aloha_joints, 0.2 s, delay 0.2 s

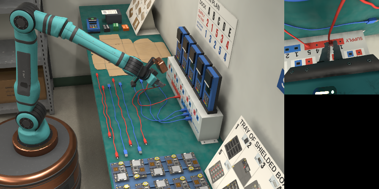R joints 19 2 116 53 30 -72, 764 -149 72, 73 18 -66, -23 97 1, 11. Base. Camera 305 -1656 1098, 19 80 -57, 98 -21 3
[0.335, 0.028, 2.017, 0.932, 0.531, -1.258, 0.10, 0.000, 0.000, 0.000]

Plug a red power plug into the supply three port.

[0.289, 0.069, 2.005, 0.773, 0.329, -0.947, 0.00, 0.000, 0.000, 0.000]
